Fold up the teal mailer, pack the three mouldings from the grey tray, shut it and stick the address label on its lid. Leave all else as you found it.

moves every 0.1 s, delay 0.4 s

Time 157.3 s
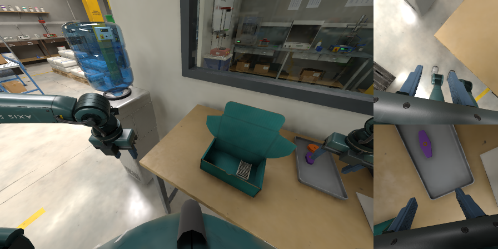C540 R626600322515598516575500433074e631540239 L443593320500599514600500497050e377518282 E502540

R536505542502503498500e484498549
R532504538502503498500e481503545
R527505532502502498500
R522502527
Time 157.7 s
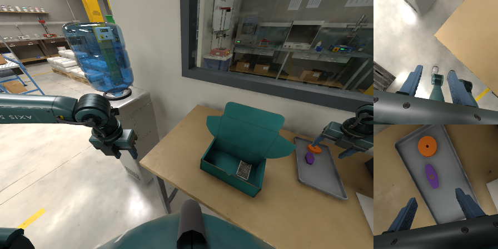C540 R642603340517597517572500431074e629536256 L443593320500599514600500497050e377519282 E502540

R512501517501501499500
hold
hold
hold
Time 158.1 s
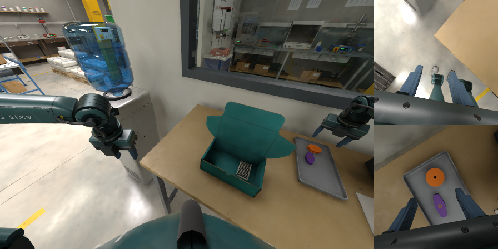C540 R656605355519596518569500428074e621537275 L443593320500599514600500497050e377519282 E502540

R501517502
R503534502
R503539502
R502534501
